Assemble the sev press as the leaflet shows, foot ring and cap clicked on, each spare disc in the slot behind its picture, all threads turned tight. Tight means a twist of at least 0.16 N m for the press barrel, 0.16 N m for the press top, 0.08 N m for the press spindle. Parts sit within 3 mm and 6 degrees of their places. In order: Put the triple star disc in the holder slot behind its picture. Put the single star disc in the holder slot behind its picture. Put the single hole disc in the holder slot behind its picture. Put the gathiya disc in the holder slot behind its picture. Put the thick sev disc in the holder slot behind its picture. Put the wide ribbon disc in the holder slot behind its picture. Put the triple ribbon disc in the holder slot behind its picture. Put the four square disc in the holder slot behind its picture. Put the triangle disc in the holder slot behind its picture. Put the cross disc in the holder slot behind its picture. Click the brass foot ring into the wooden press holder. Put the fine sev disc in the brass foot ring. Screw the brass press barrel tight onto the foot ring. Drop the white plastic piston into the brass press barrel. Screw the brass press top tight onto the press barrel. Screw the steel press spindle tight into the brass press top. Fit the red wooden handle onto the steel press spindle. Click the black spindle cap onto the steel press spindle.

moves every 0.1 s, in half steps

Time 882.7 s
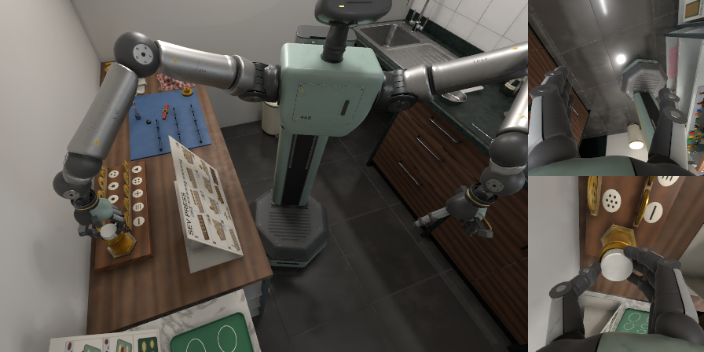C552 R380695339494600496581508558042t500470645i523520646m500530647r477523646e425584399 L641677340500600500400500503126t500576645i523426647m500426647r477426647e673572401

hold
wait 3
R502498502500498500500t500505499m500494499r500498500
R502498502500496500500t500501500m500499500r500499500
Rt500499500i500501500m500501500r500501500
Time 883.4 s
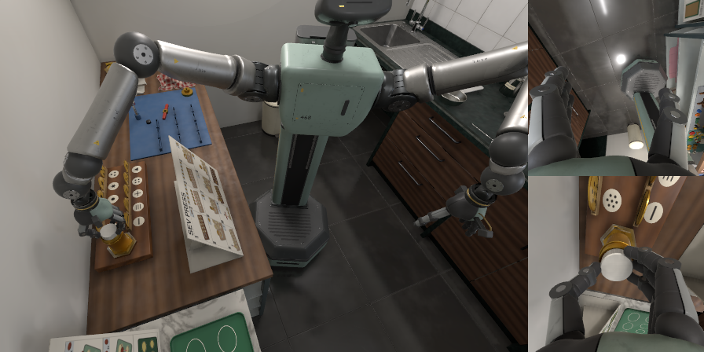C552 R380695339494600496580507560043t500470645i523520646m500531647r477523646e425584398 L641677340500600500400500503126t500576645i523426647m500426647r477426647e673572401

R501498504500496500500
Rt500499500i500502500m500501500r500502500
R502498502500496502500i500502500m500501500r500502500
Rt500495500i500506500m500505500r500507500
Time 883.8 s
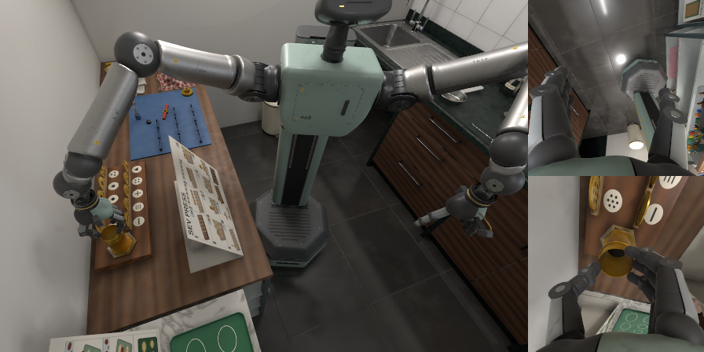C552 R380695339493600496578508562046t500468645i523521646m500532647r477524646e425584399 L641677340500600500400500503126t500576645i523426647m500426647r477426647e673572401

R502492502500496500500t500492500i500513501m500508500r500515501
R499474504t500489500i500517501m500510500r500519501
R501454508t500488500i500517501m500511500
R501452535t500487500i500515500m500511499r500511500
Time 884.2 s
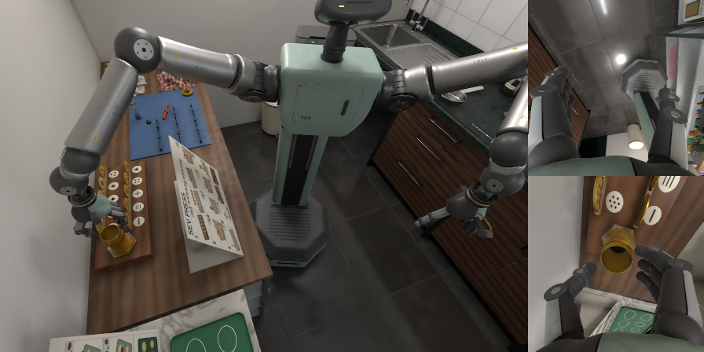C552 R379691340494600496577508563065t500459645i523537647m500542647r477541647e426581400 L641677340500600500400500503126t500576645i523426647m500426647r477426647e673572401

R499462564t500487500i500513500m500511499r500510500e501462549
R495484592t500488500i500512500m500511500r500510500e495466564
R495504606t500492500m500507500e490476571
R494516610t500496500m500503500e488484571
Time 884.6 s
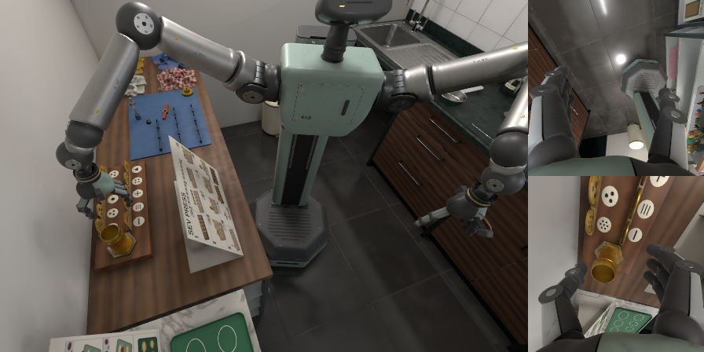C552 R379687358494600495577508563091t500446645i523552647m500555647r477552647e425573415 L642677340500600500400500503126t500576645i523426647m500426647r477426647e673572401

R494516610500498498500m500499500e492486568
R495516608502496498500r500501500
R496516611502496498500
R497514609
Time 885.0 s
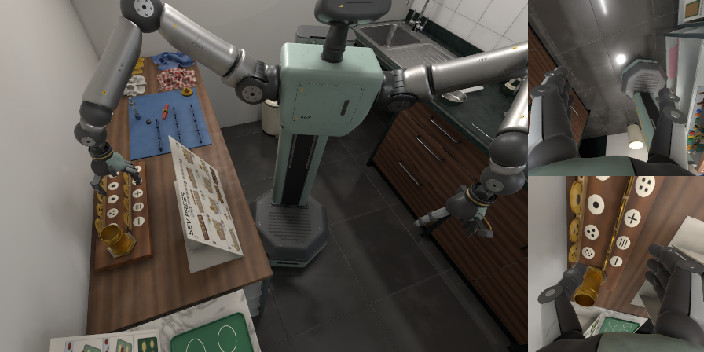C552 R378691379495600496576507565092t500445645i523553647m500554647r477553647e424570430 L641677340500600500400500503126t500576645i523426647m500426647r477426647e673572401

R494514612502498500500
R494514610502496500500
R494516610502496498500
R494516610
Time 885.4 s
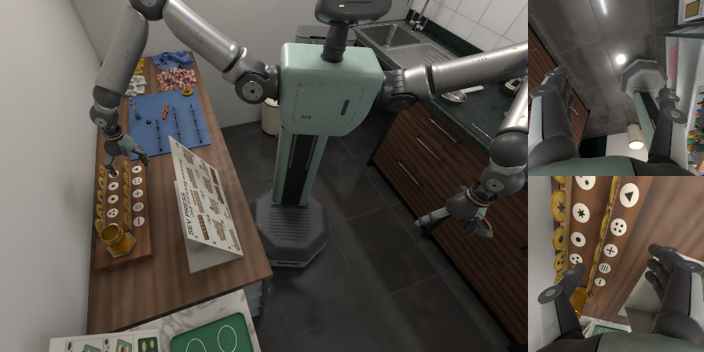C552 R376695406496600497574506567092t500444645i523553647m500554647r477553647e425568441 L641677340500600500400500503126t500576645i523426647m500426647r477426647e673572401

R495516608500498498500
R497516609500496498500
R496516611502496498500
R494516610
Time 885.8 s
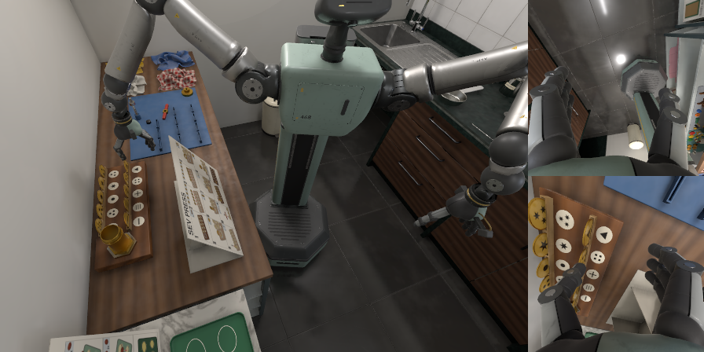C552 R375699430497600497573504568092t500444645i523553647m500554647r477553647e427568449 L641677340500600500400500503126t500576645i523426647m500426647r477426647e673572400

R494516610502498500500
R496516611502496500500
R497514609500496498500
R494516610
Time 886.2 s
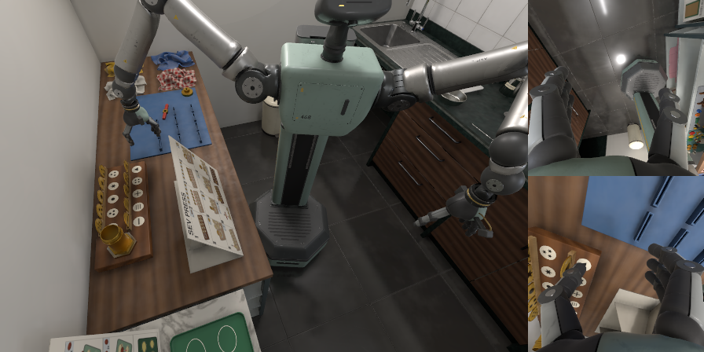C552 R374702451498600498571503570092t500444645i523553647m500554647r477553647e426570455 L641677340500600500400500503126t500576645i523426647m500426647r477426647e673572400

R495516608502498500500
R494516610502496500500
R494516610
R496516611502498498500
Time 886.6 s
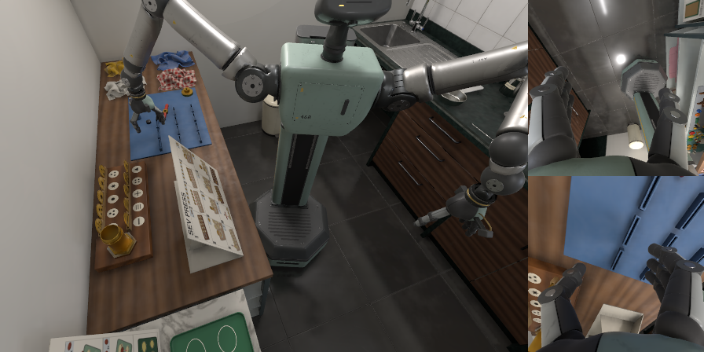C552 R373707479499600499570502572092t500444645i523553647m500554647r477553647e424576462 L641677340500600500400500503126t500576645i523426647m500426647r477426647e673572400

R497516609502498498500
R495516608500498500500
R495516608502498500500
R496514602502498500500
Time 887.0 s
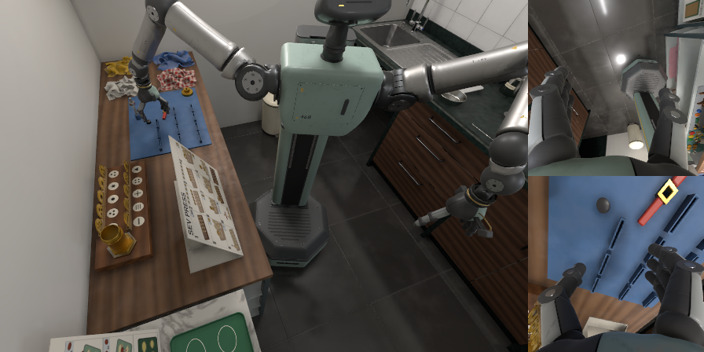C552 R372710502500600500568500573092t500444645i523553647m500554647r477553647e422585471 L641677340500600500400500503126t500576645i523426647m500426647r477426647e673572400

R497512594502498500500e505542551
R497510580e514538557
R499508563e519530553
R501504536
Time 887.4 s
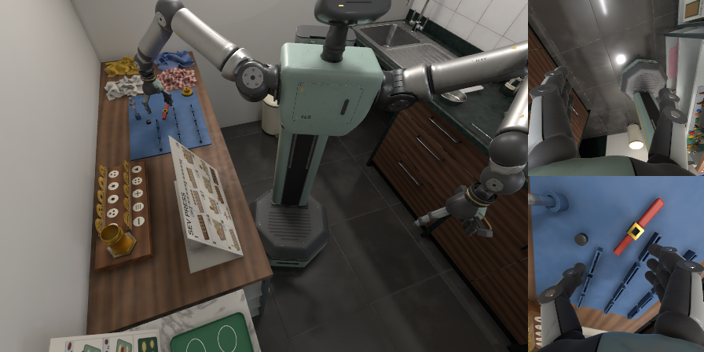C552 R371713520500600500567500574092t500444645i523553647m500554647r477553647e425593482 L641677340500600500400500503126t500576645i523426647m500426647r477426647e673572400

R502500512
hold
hold
hold
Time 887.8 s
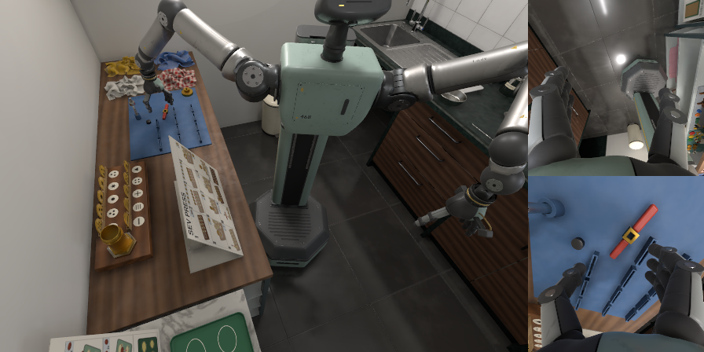C552 R371713521500600500567500574092t500444645i523553647m500554647r477553647e425594483 L641677340500600500400500503126t500576645i523426647m500426647r477426647e673572400

hold
hold
R500500500
hold
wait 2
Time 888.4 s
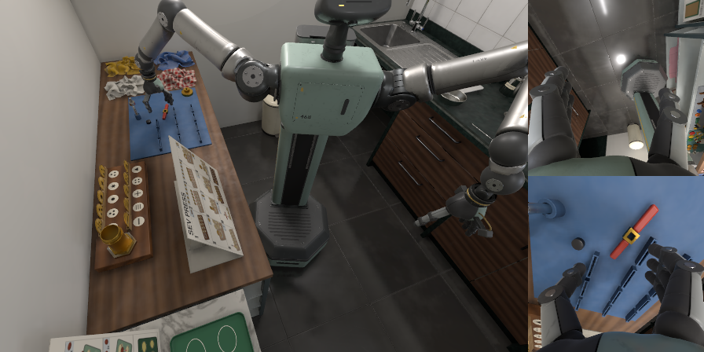C552 R371714521500600501567500574092t500444645i523553647m500554647r477553647e425594483 L641677340500600500400500503126t500576645i523426647m500426647r477426647e673572400

B498499495
B494498482
B488497464
R501502506498500500500 B483496450
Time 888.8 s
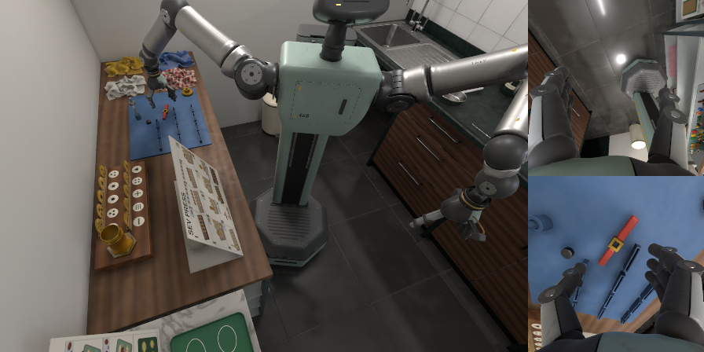C552 R373713529500600501570499571092t500444645i523553647m500554647r477553647e426594493 L637678338500600500400500507126t500576645i523426647m500426647r477426647e669572396

R501502506 B480495442
B480495443
B483495451
R502496496 B488497464
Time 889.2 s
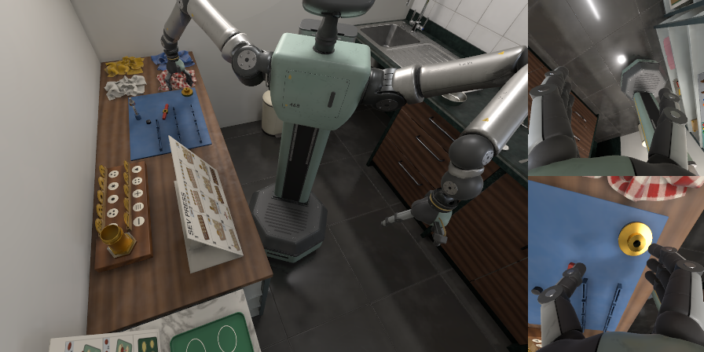C552 R389714572500600500582500557092t500444645i523553647m500554647r477553647e433594522 L612677335500600499403500526126t500576645i523426647m500426647r477426647e657572386

B495499482
hold
hold
hold
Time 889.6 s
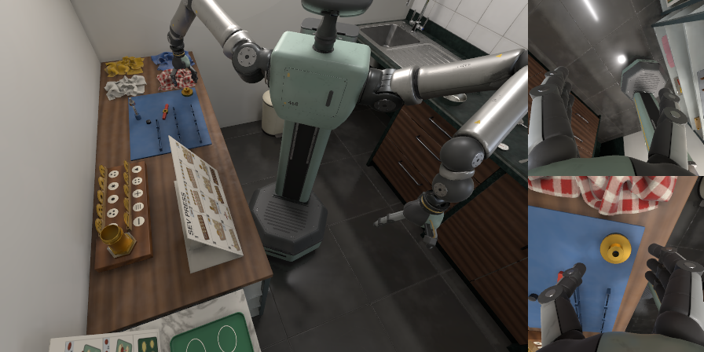C552 R392714577500600500584500554092t500444645i523553647m500554647r477553647e435594527 L609677334500600500404500528126t500576645i523426647m500426647r477426647e654572384

hold
hold
hold
hold
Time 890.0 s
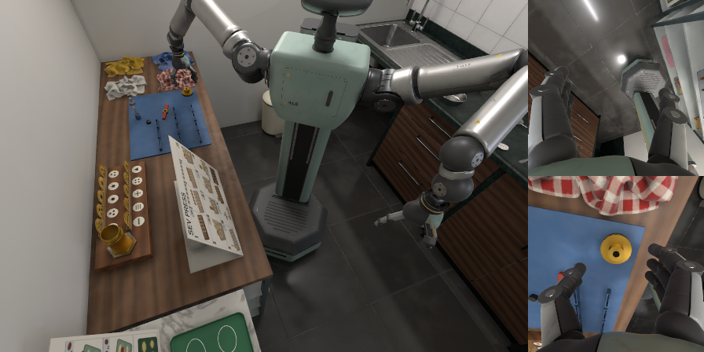C552 R392714577500600500584500554092t500444645i523553647m500554647r477553647e435594527 L608677334500600500404500529126t500576645i523426647m500426647r477426647e654572384

hold
R502512500e505510507
R502524500e510518515
R502518500e505514511
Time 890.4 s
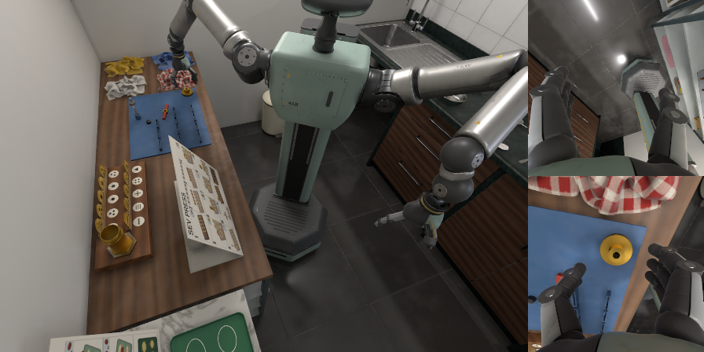C552 R392717577500600500584500555092t500444645i523553647m500554647r477553647e436596529 L609677334500600500404500529126t500576645i523426647m500426647r477426647e654572384

Re498504502
hold
hold
hold
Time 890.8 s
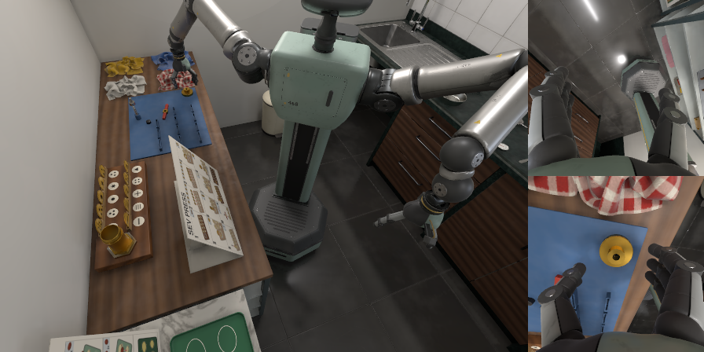C552 R392717577500600500584500555092t500444645i523553647m500554647r477553647e436596529 L609677334500600500404500529126t500576645i523426647m500426647r477426647e654572384

hold
hold
R500522502t500504500i500497500m500498500r500497500e508520513
R500542502t500507500i500494500m500494500r500494500e513540525
R500544502t500510500i500491500m500491500r500491500e513542523
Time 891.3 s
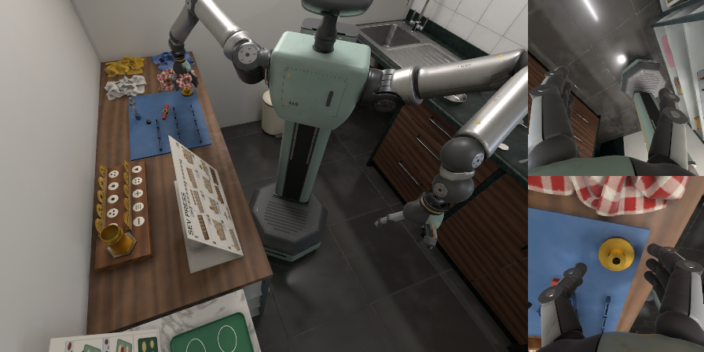C552 R392722577500600500584500554087t500447645i523551647m500552647r477551647e438601532 L609677334500600500404500529126t500576645i523426647m500426647r477426647e654572384

R500536502t500510500i500489500m500489500r500489500e510536517
R502528500i500489500m500489500r500489500
R502518500t500506500i500489500m500489500r500488500
R502508500t500505500i500489500m500489500r500489500
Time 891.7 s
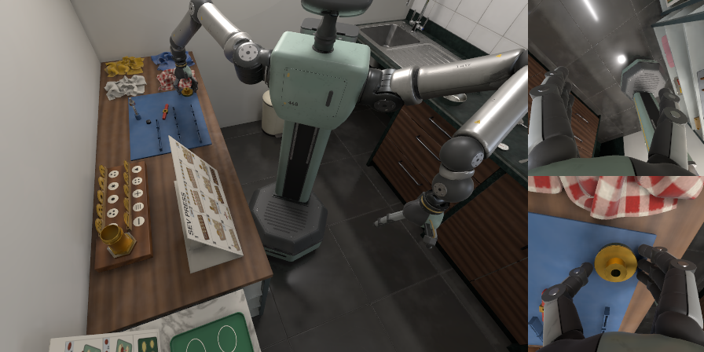C552 R392729577500600500584500554065t500456645i523538647m500539647r477538647e439607534 L609677334500600500404500528126t500576645i523426647m500426647r477426647e654572384

Rt500506500i500495500m500499500r500495500
Rt500499500i500499500m500499500r500499500
Rt500503499i500500499m500497499r500499499
Rt500506499i500498499m500494499r500497499
Rt500509499i500496499m500493499r500496499
hold
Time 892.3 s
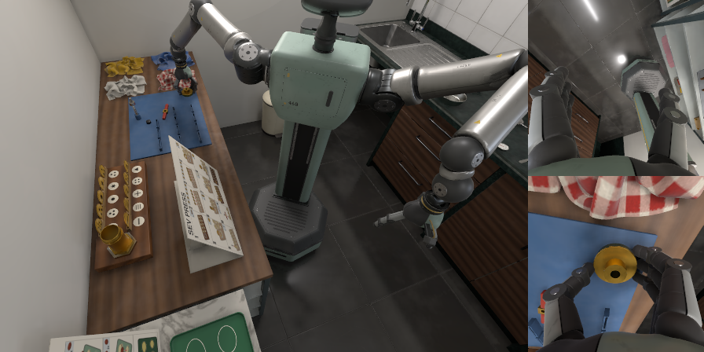C552 R392729577500600500584500555061t500459645i523531646m500538647r477532646e439607534 L609677334500600500404500529126t500576645i523426647m500426647r477426647e654572384

R500496500t500510499i500496500m500491499r500494500
R500484500i500496500
R502470500t500510499m500490499
R504456502r500495499
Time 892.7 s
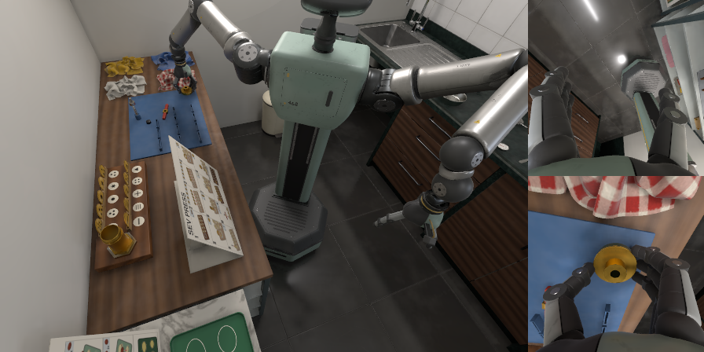C552 R392725577500600500584500554060t500459645i523530646m500537647r477531647e439605534 L608677334500600500404500529126t500576645i523426647m500426647r477426647e654572384

R502446502
R502448500
R502456500
R502474500
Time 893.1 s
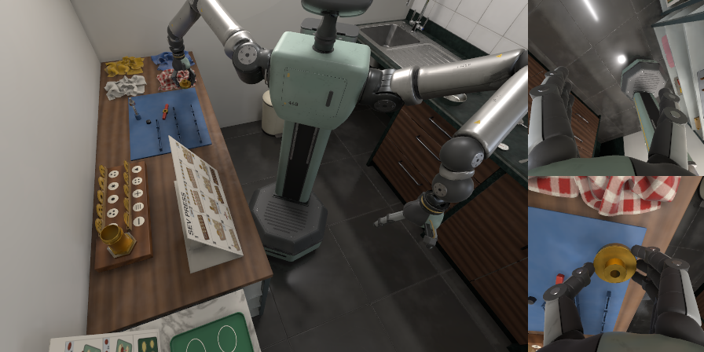C552 R392715577500600500584500554060t500459645i523530646m500537647r477531647e440597532 L609677334500600500404500529126t500576645i523426647m500426647r477426647e654572384

hold
hold
hold
B499499504
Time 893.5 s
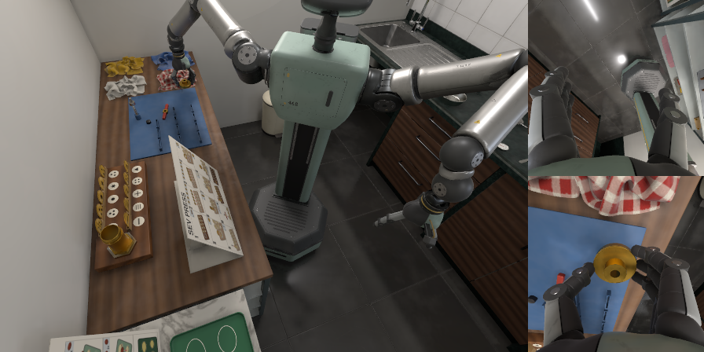C552 R392715577500600500584500554060t500459645i523530646m500537647r477531647e441596532 L609677334500600500404500528126t500576645i523426647m500426647r477426647e654572384

B498497518
B496495536
B494493551
B493491558
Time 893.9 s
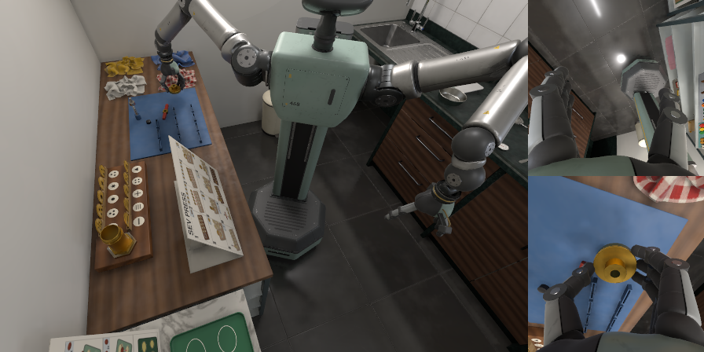C552 R378715560500600500577500564060t500459645i523530646m500537647r477531647e433596523 L622677344500600500401500517126t500576645i523426647m500426647r477426647e660572397

B493491559
B494492556
B495494543
B497496526
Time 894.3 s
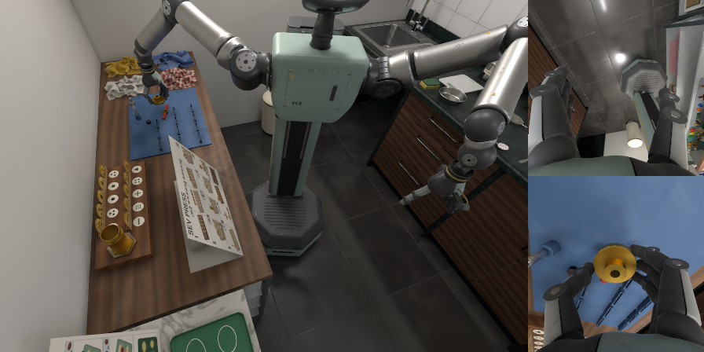C552 R363715537500600500566500575060t500459645i523530646m500537647r477531647e422596507 L637677360500600499400500502126t500576645i523426647m500426647r477426647e667572419

hold
hold
hold
hold
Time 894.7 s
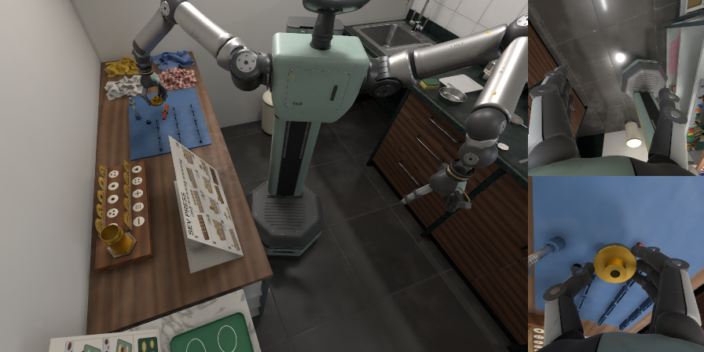C552 R363715535500600500566500575060t500459645i523530646m500537647r477531647e421596505 L637677360500600500400500501126t500576645i523426647m500426647r477426647e668572421

hold
R504494478
R506490452
R509486431
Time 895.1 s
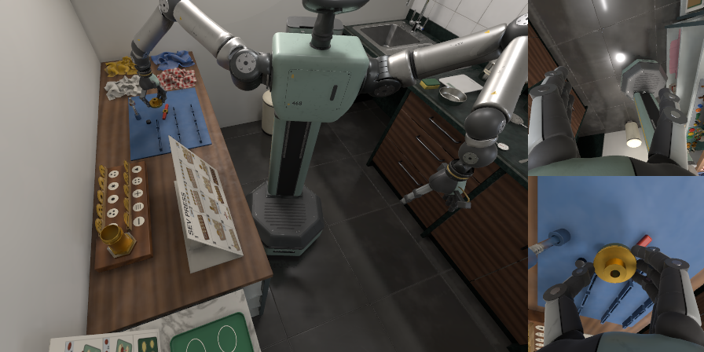C552 R363714529500600500566500575060t500459645i523530646m500537647r477531647e422594504 L637677360500600500400500501126t500576645i523426647m500426647r477426647e668572421

R510482414500498500500
R510482402500492500500
R511482398500486500500
R511482396500478500500e499466469
